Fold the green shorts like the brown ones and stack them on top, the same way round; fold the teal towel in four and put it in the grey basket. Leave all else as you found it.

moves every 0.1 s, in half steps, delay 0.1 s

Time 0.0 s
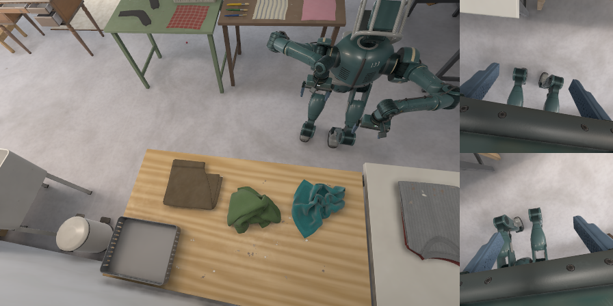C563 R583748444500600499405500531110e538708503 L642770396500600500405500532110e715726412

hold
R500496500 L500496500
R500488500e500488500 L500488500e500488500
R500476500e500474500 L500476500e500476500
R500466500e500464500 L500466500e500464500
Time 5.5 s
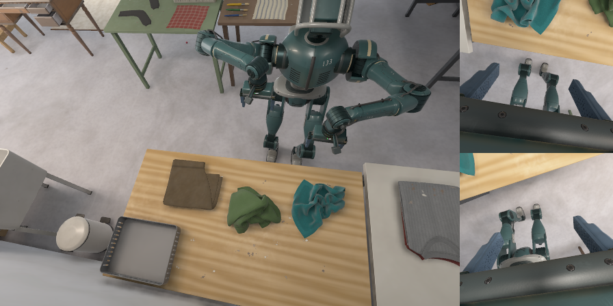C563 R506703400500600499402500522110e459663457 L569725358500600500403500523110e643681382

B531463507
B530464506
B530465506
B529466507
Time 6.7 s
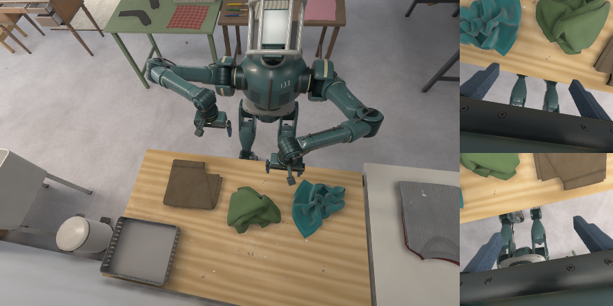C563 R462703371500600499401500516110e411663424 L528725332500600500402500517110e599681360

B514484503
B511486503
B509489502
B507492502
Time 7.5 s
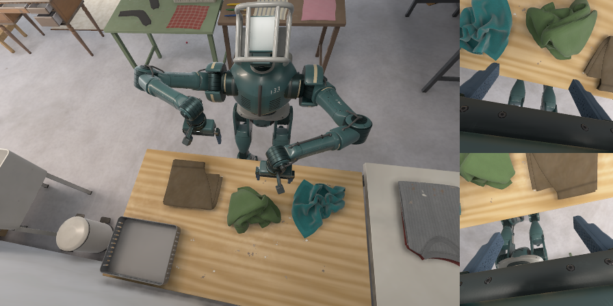C563 R453703364500600499401500515110e400663416 L519725327500600500401500516110e589681354

hold
hold
hold
hold
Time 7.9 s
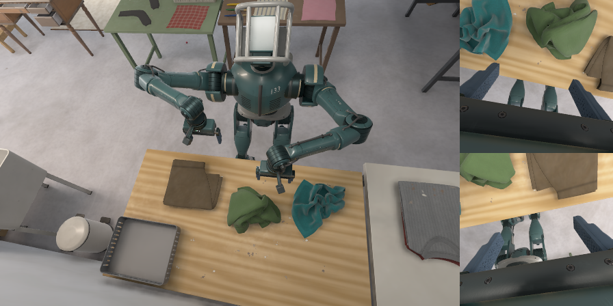C563 R453703364500600499401500515110e400663416 L519725327500600500401500516110e589681354

hold
B500501500
B502505500
B504511500
B506517500
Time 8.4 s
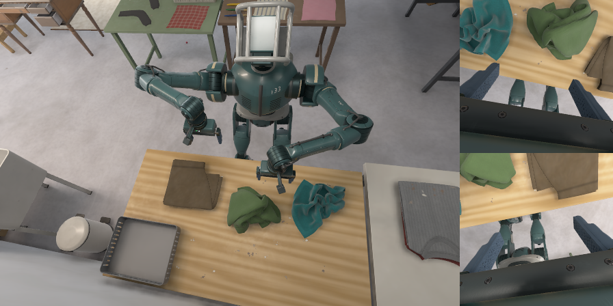C563 R454703364500600499401500515110e401663415 L520724326500600500401500516110e590681354

B508521500
B510525499
B511529499
B511532500
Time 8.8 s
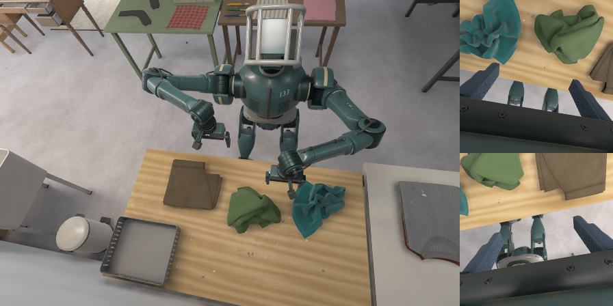C563 R464703358500600499401500515110e409663411 L529725321500600500401500516110e598681349

B512534500
B513535500
B513535499
B513534499
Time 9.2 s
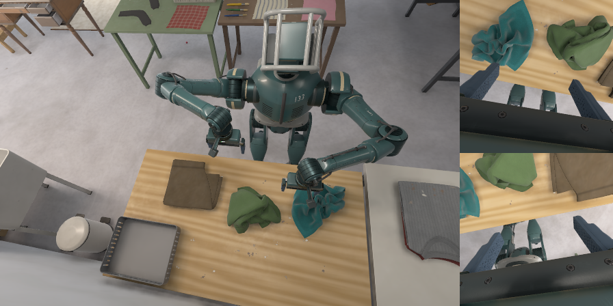C563 R478703351500600499401500516110e423663403 L544725313500600500401500516110e612680341

B512533500
B511531500
B510528500
B509524499
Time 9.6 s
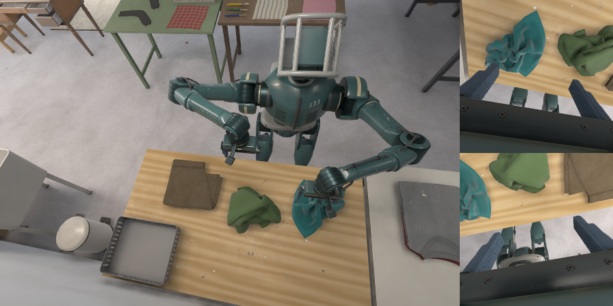C563 R491703343500600499401500516110e436663396 L557725305500600500401500517110e625681333

B507519499
B505514500
B503508500
hold
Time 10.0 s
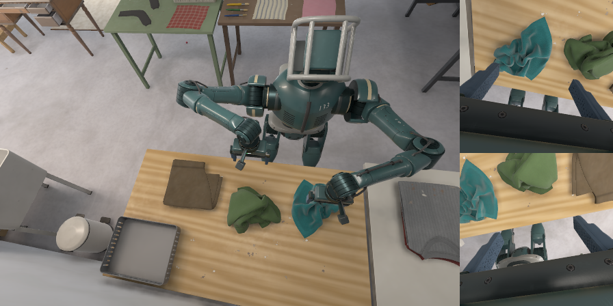C563 R499703339500600499401500516110e445663391 L564725301500600500401500517110e634681328

hold
hold
hold
hold
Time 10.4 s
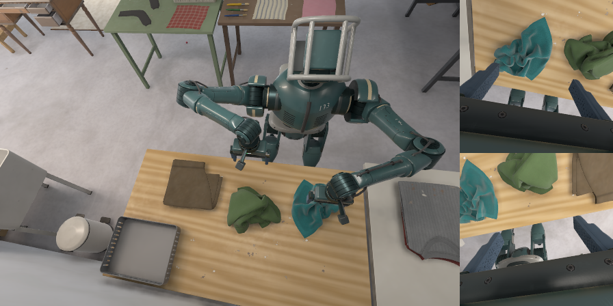C563 R498703339500600499401500516110e445663391 L564725301500600500401500517110e634681328

hold
hold
R513506501 L508500500
R530514501499498501496 L518500501
R547522501497496500500 L530500501
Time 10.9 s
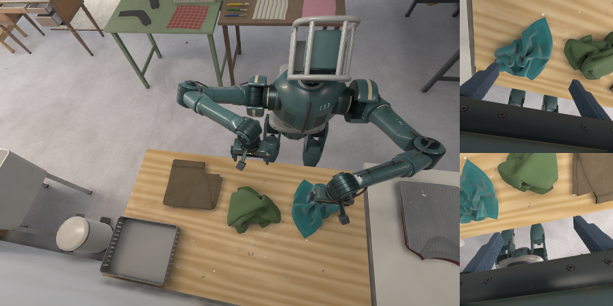C563 R499703339500600499401500516110e446663390 L565725301500600500401500517110e635681328

R558528501497494500495 L537502500
R565534499497494500500e532484470 L541502501
R572540498496494499497e539482466 L547502501
R575542498496494499500 L550500501
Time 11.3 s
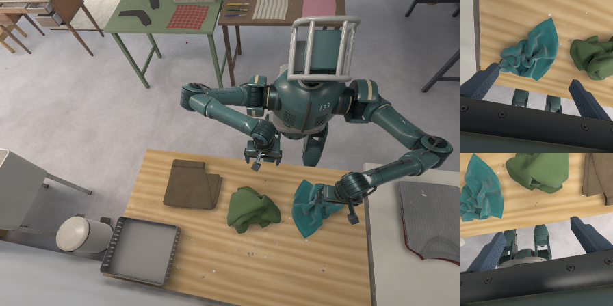C563 R512709339500600497401500512102e451660385 L572725301500600500401500517110e641682330

R575544498494494500496 L550500501
R572546495494494500500 L550500501
R571546494496494499496e553492457 L550502501
R568548494496494499500e556494460 L548502502
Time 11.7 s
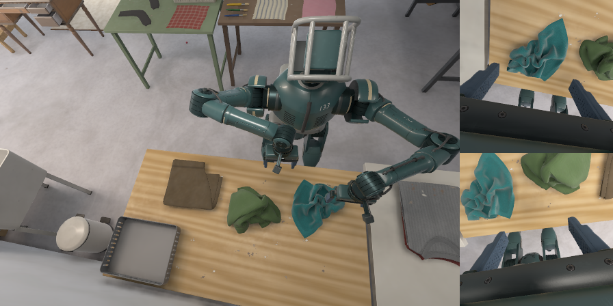C563 R528719338500600494400500507095e461658375 L583725301500600500401500517110e651683333

R568550494496494499496e559500457 L548502502
R568552491494492500500e562504457 L550500501
R566552489494492500497e566508458 L548500499
R565554491496494499500e565512460 L547500501
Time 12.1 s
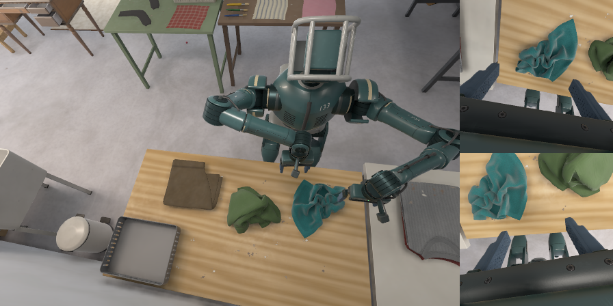C563 R543731336500600490400500502087e474657365 L594725301500600500401500517110e659685337

R564556489496494499496e567516462 L548500502
R562556491496494499500 L550502501
R561558489496494501500 L550502501
R561558487497494500500 L547500501
